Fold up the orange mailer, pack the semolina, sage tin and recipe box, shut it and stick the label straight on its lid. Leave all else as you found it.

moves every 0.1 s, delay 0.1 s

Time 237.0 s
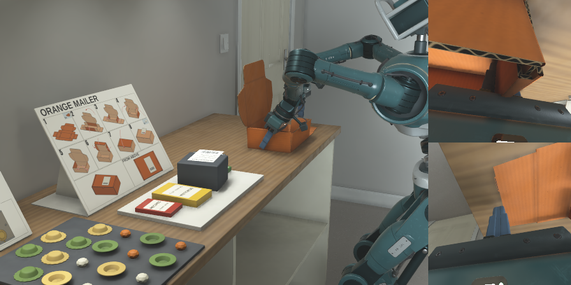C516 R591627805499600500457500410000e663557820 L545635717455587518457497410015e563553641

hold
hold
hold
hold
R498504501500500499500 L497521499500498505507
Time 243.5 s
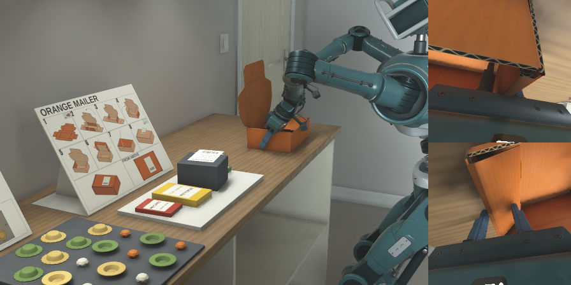C516 R569624767464593503462488408039e645545807 L545634717455587522458501409022e563553639

R494516508517505506503e482498486
R503517510513504507500e493509500
R511516511507502507500e506516512
R509515507503501505500e506515511
R502513502
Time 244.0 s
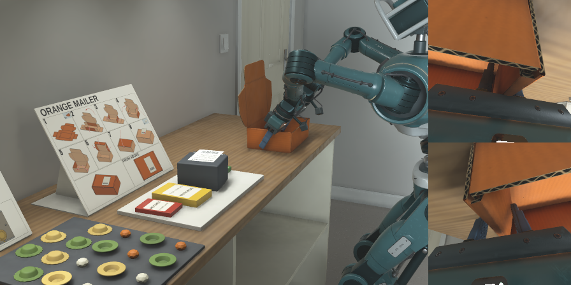C516 R570630770453586521458499409044e642548806 L545634717455587522458501409022e563553639

R500513499
R498511498
R498508499
hold
hold
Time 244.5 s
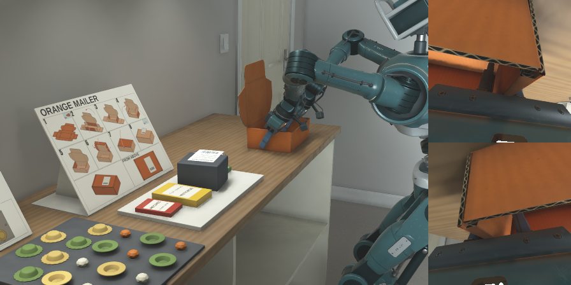C516 R570633769453585521458499409042e641550806 L545634717455587522458501409022e563553639

R500502503
R500499504500500500460
R500498505501500500460
R500499505501500500460
hold
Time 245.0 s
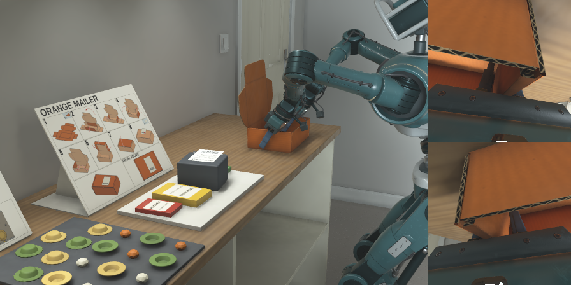C516 R570632769452586520459499409026e642550806 L545634718455587521458501409022e563553640

hold
hold
R498502501502501499500
R498505501503501498500
R498508501504501498500
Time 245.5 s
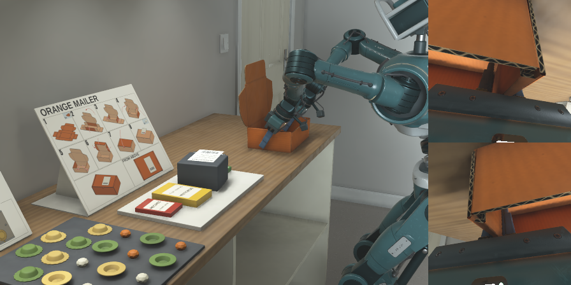C516 R571632771453586522459500409009e642550807 L545634718455587521458500409022e563553640

R498513501
R498517500
R498521500502501498500
R499523501
R499522501
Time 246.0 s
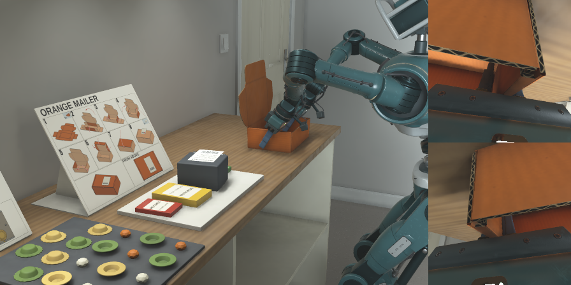C516 R571633771453586522459501409010e642551807 L545634718454586521458500409022e563553640

hold
hold
hold
R498521501503501498510
R498521501504501498506 L498511498501500502513
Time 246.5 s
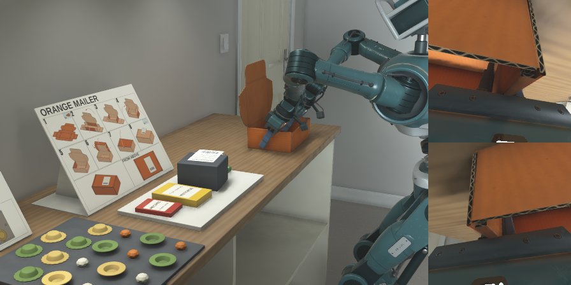C516 R571634771454586522459501409015e641551806 L545634718455587521458500409022e563553640

R498521501
L498509498
R497521501 L499495497
R497519501503502501507 L501479497
R496512500501502503500 L500465499501500502500
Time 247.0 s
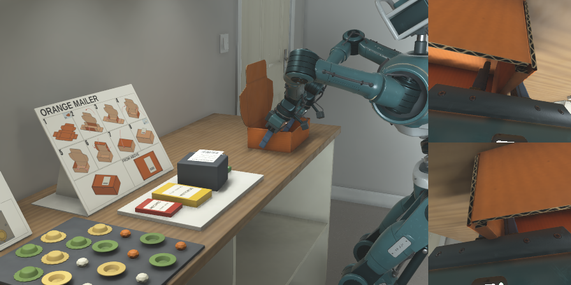C516 R571634771456587522460503408015e641551806 L546632717454586521458500409035e563553639

R495505499499502504500 L501462500
R495504499 L501462499
R497505501502502503500 L502464499
L502478500e505488496
R499506501 Le502493500
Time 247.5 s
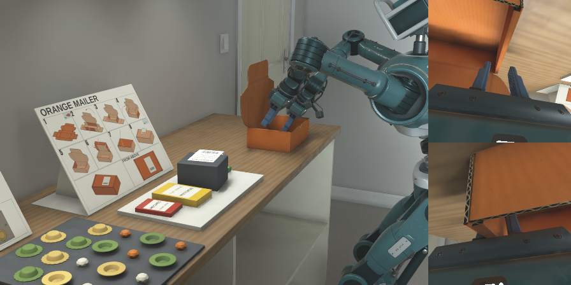C516 R570634770454586520459499409022e642551807 L547612716453586521459500409035e568542633

hold
hold
hold
L499501500
R500506501501500501478
hold
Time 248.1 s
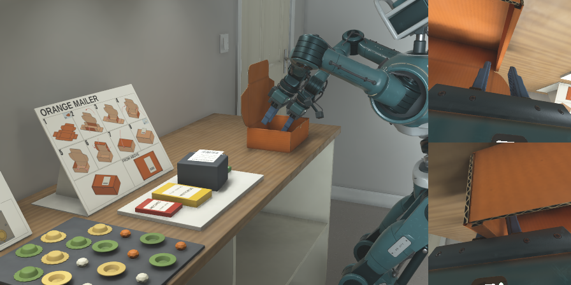C516 R570633770454586521458500409017e641551807 L547612716453586521458500409035e568542633

hold
hold
hold
hold
L495501494503493499540
R500507500 L486501482507482496540
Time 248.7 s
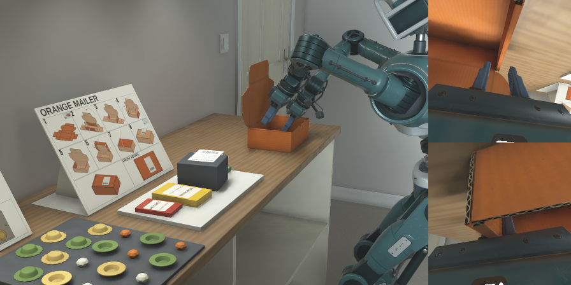C516 R570633770453586521459500409010e642551807 L547612716453586521458500409035e568542633

R501507499 L480500473510473495540
R502507498 L478500470511471494540
L479500470511470494540
R502507497 L479500470511470495532e504507478
R503507497 L479499471511470495500e505505480
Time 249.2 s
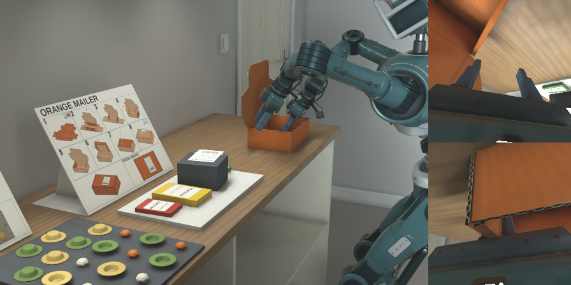C516 R570633770453586521459500409009e642551807 L538611703452587515503519402074e569546622

R503507496 L478499471511471495500e505506480
L478499471511471495500e505507481
R503507497 L479500471511471494500e505508482
R503507497500501501500 L479500470511471494500e506507482
R503507496 L479500470511470495500
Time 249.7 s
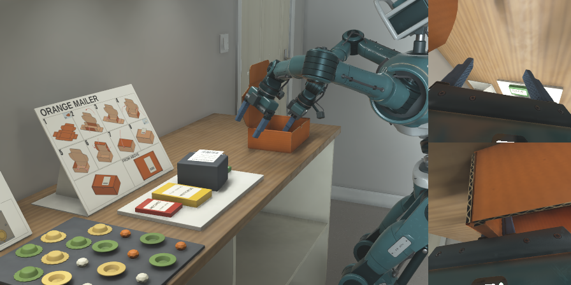C516 R571633769454586521458500409009e641550806 L526611685455589507560536428097e572550610

L479499471511470495500
R502507497 L479500471511471495500
R502507497 L478500470511471495500
R503507497 L479500470511471495500
R503506497 L479499471511471495500
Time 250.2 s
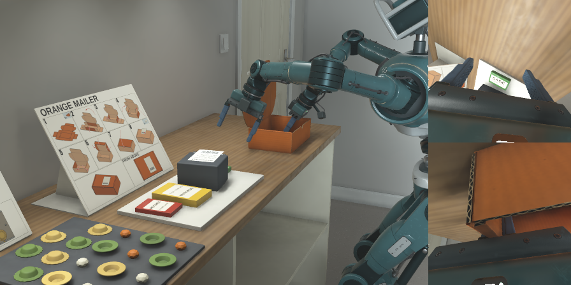C516 R572633768454586521458499409009e641550806 L516610671461592503589539474097e574554604

L479499471511470495500
R502506498 L479499471511470495500e503502495
R502506497 L479500470511471494500e502500497
R502506497501501501500 L479499470511471495500
R502506497 L479499471511471495500
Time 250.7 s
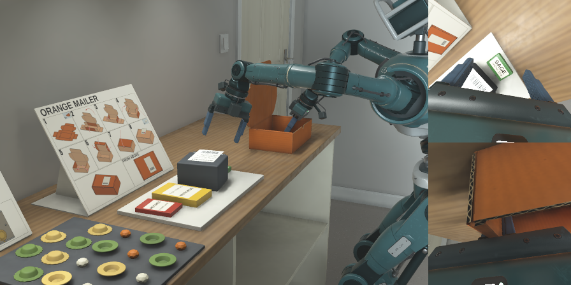C516 R572633767454586521458499409009e641550806 L505610654469595503590528533097e576556601

R502506498 L478500471511471495500
R503506497 L479500471511471495500
L479499470511471495500
R502506497 L479499471511471495500
L484499478508477496500
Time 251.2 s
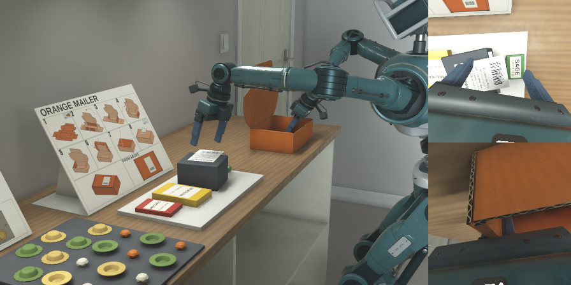C516 R573634766454586522457500410009e641550806 L494609638475597509560508579097e575558601

L492500489504489498500
hold
hold
hold
hold
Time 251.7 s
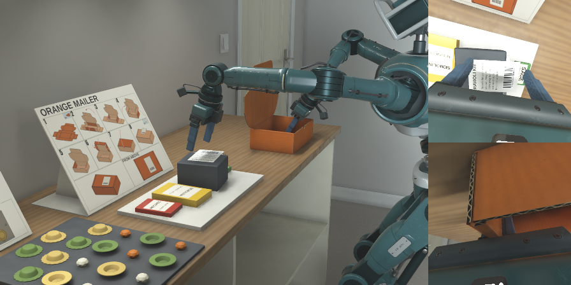C516 R573634766454586522457500410009e641550806 L490609632477597511543499590097e574559603

hold
hold
L501500500
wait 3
R501506499501501501526 L499501500
hold
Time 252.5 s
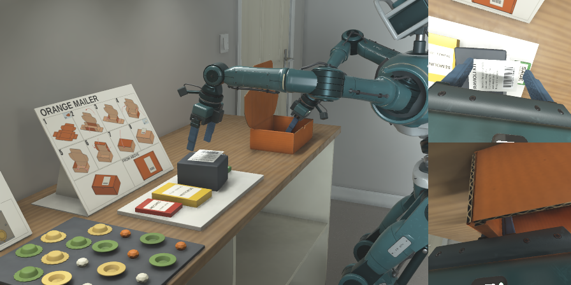C516 R573634766454586521457500410009e641550806 L490609632477597511543500590097e574559602

hold
hold
hold
R501506499501500501500
hold
hold
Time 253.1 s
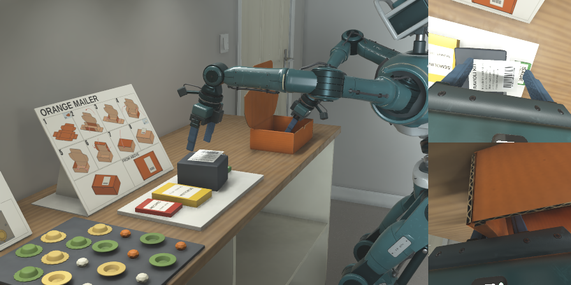C516 R573634766454586521457500410035e641550806 L490609632477597511543500590097e574559603

R503495499
R505475498e509482499
R506455501
R511450505
R515456510497503499500
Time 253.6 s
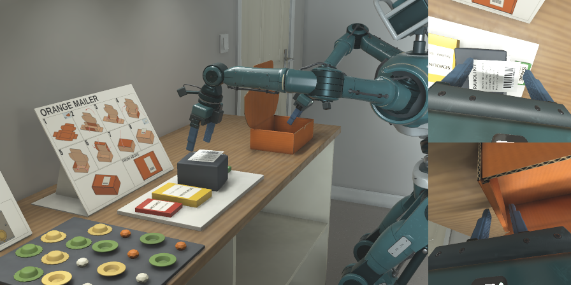C516 R577618767453586522457500410035e648542807 L490609632477597511543500590097e574559603

R516464515492508497500
R518473519486513495500
R519482521481517494500
R520489523479520493500
R521493525479521493500e533512515
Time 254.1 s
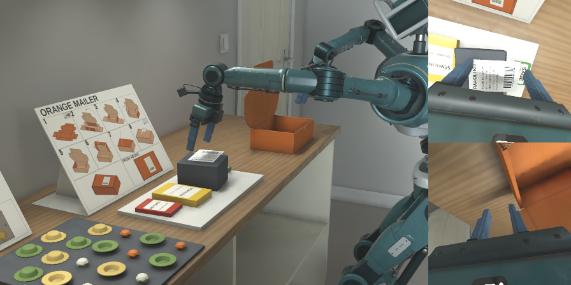C516 R587605777466594508435482426035e667542816 L490609632477597511543500590097e574559603

R521496525479520493500e532512512
R521496525479520492500e532516512
R521495525479520492500e529518510
R521494525479520493500
R521494525479521493500
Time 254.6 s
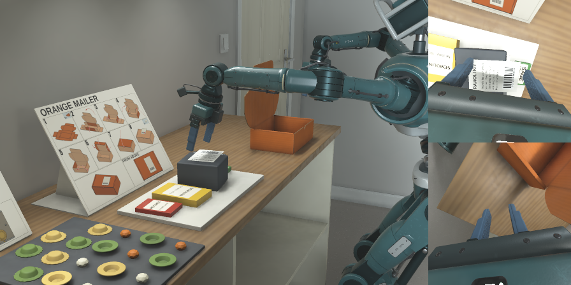C516 R597602790477596484412472461035e680549821 L490609632477597511543500590097e574559603

R521494525479521492500
R520494525479520492500
R519494525479520493500
R519493525479520493500
R519492525479520492500
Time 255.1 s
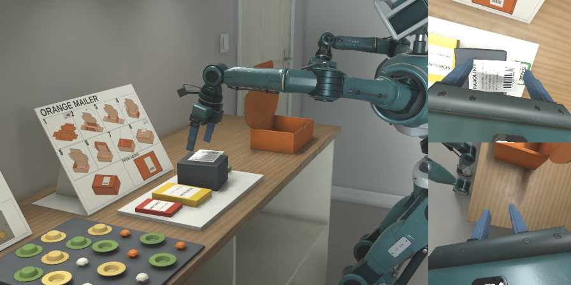C516 R607599804478587455403479508035e693558824 L490609632477597511543500590097e574559603

R518492525479520492500
R518493526479520493500
R514494521484516495500
R507497510493507497500
hold
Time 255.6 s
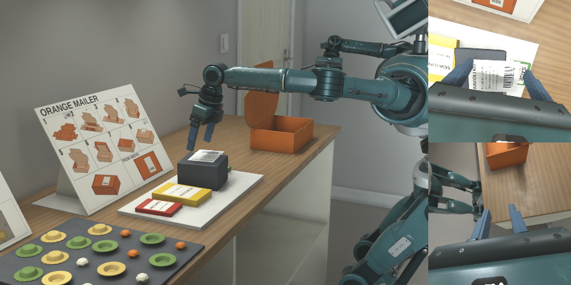C516 R616595816469571436410500543035e702565823 L490609632477597511543500590097e574559603

R499501499500500500500
hold
hold
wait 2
R502499499
hold
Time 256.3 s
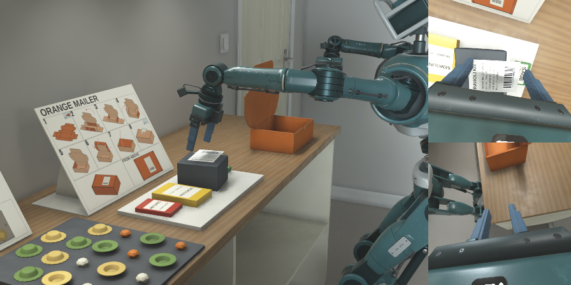C516 R616595816469571436410500543035e702565823 L490609632477597511543500590097e574559603

R501499499
hold
hold
hold
B500502500
B500507500
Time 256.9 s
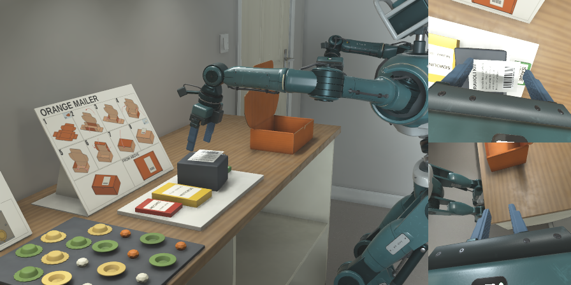C516 R616594816469571436410500543035e703565823 L490609632477597511543500590097e574559602

B501513500
B501519500
B501524501
B502529501
B502532500
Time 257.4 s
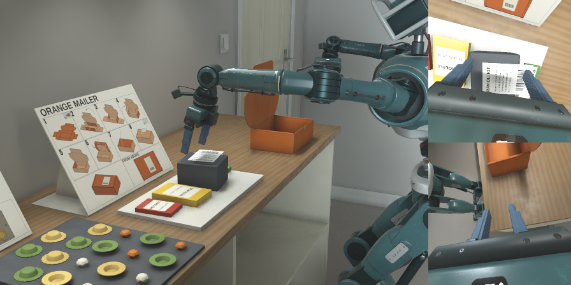C516 R611594806469571436410500543035e697565814 L485609622477597511543500590097e569559593

B502534500
B502535500
B502534501
B502533501
B501529500
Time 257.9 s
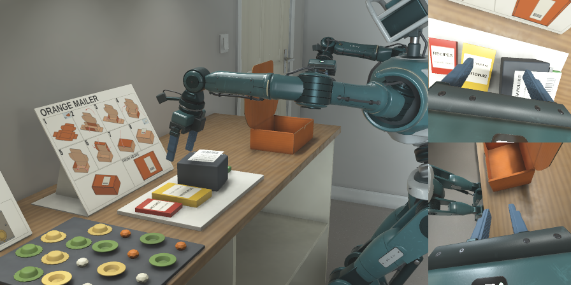C516 R602594791469571436410500543035e690565801 L477609607477597511543500590097e562559579

B501525500
B501520500
B501514500
B501508500
hold
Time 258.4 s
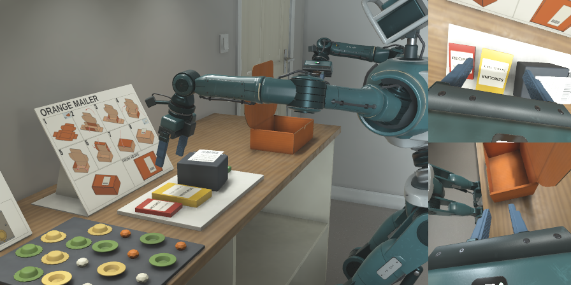C516 R597594781470571436410500543035e684565789 L472609597477597511543500590097e556559568

hold
hold
hold
hold
L500514498
L500527497
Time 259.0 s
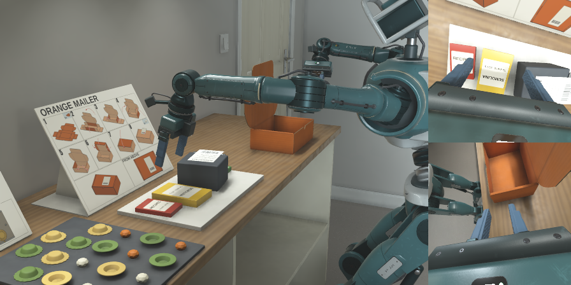C516 R597594781469571436410500543035e684565789 L471610597477597511543500590097e555560568

L500534495
L499531496
L500519497
L500506499
hold
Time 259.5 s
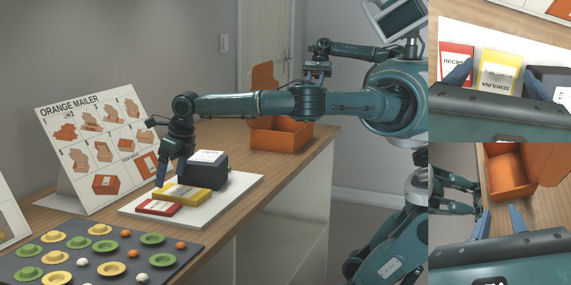C516 R597594781469571436410500543035e684565789 L471623595477597511543500591097e555564566

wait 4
L500499501
hold
hold
hold
L501503501
L501507502
